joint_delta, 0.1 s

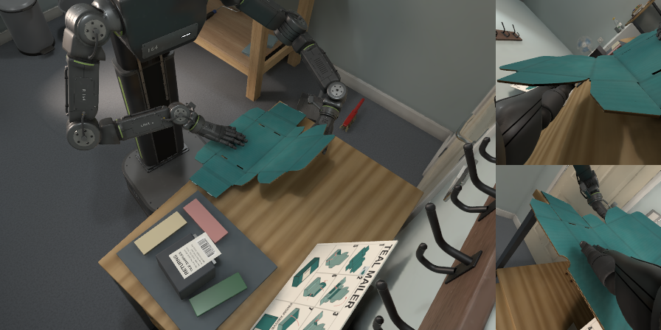R joints 17 31 -74 117 -13 -48 48, 340 42 784, 22 20 -95, 71 64 30, 28, tips 46 87 63, 22 123 78, 3 133 78, -15 126 76, -34 104 70. L joints 36 47 -45 68 126 -50 -87, 570 244 850, 24 -41 -88, -40 79 -47, 25, tips 45 -87 64, 22 -120 83, 4 -129 86, -15 -121 82, -33 -102 74. Torso joints 748. Base. Camera 996 -455 1868, -40 39 -83, 62 78 7

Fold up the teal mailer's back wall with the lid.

R518494488486544481483483t500500500i501490511m503488514r502488513l500499501 L565567437588464431660499t502499499i500501500m500501501r500500500l500499498 B500500500
